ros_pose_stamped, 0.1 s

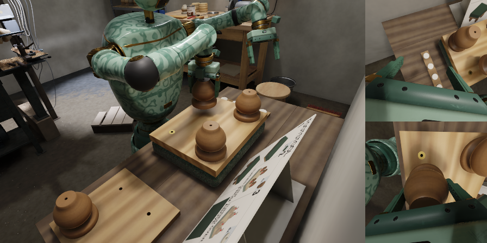R 396 -12 166, 0 0 -100, 97 25 0, 96. L 512 275 232, 41 -27 -87, -56 -83 0, 110. Base. Camera 847 -623 568, -56 59 -58, 75 65 -7
right_pose: {position: {x: 0.3957, y: -0.0116, z: 0.1657}, orientation: {x: -0.611, y: -0.791, z: 0.000, w: 0.001}}
right_gripper: {position: 0.0965}
left_pose: {position: {x: 0.5117, y: 0.2753, z: 0.2323}, orientation: {x: 0.924, y: -0.286, z: 0.242, w: 0.072}}
left_gripper: {position: 0.1100}
base: {forward: 0.0000, left: 0.0000, turn_left: 0.000}

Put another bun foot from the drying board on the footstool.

right_pose: {position: {x: 0.3947, y: -0.0078, z: 0.1660}, orientation: {x: -0.611, y: -0.791, z: 0.000, w: 0.001}}
right_gripper: {position: 0.0865}
left_pose: {position: {x: 0.5114, y: 0.2751, z: 0.2325}, orientation: {x: 0.924, y: -0.286, z: 0.242, w: 0.072}}
base: {forward: 0.0001, left: 0.0001, turn_left: 0.000}
